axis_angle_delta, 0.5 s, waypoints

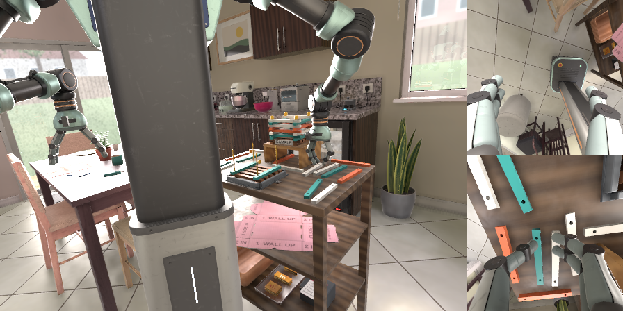R 252 -562 68, 0 0 -100, 91 41 0, 21, tips 0 -20 145, 12 19 146, -12 19 146. L 259 299 221, 0 0 -100, 0 -100 0, 126, tips 0 75 145, 12 -74 147, -12 -74 147. Base. Camera -626 -9 385, 94 -21 -26, -24 -97 -9

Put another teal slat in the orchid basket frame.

right position: 0.1 -5.2 -1.2; rotation: 0.11 0.05 -0.99 0.8; gripper: 2.2; thumb: 0.0 0.0 0.0; index: 0.0 0.0 0.0; middle: 0.0 0.1 0.0
left position: 0.0 0.0 0.0
base: 0.0 0.0 0.0
